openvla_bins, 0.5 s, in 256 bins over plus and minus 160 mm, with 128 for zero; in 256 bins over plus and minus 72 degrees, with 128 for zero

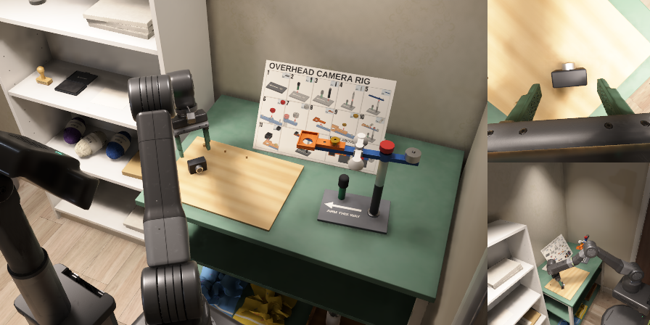R -156 -41 1625, 13 87 47, -93 27 -25, 78. Camera 1143, -3 -74 -67

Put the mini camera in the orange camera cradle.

128 146 145 127 127 128 180
